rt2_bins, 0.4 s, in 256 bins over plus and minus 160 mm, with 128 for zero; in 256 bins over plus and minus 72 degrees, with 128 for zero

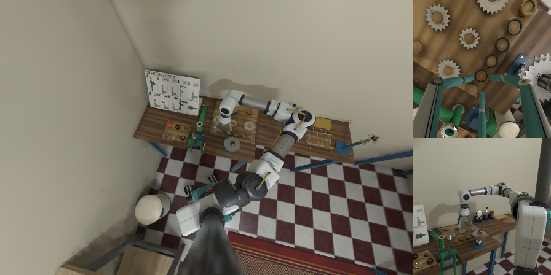R 451 -311 853, 0 -1 -100, -84 55 0, 45, tips 0 -29 200, 25 14 199, -25 14 199. Base. Camera 105 -32 1785, 33 -14 -93, -41 -91 0

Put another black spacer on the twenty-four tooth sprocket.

0 129 129 101 129 128 123 190 128 128 128 128 128 128 128 128 128 128 128 128
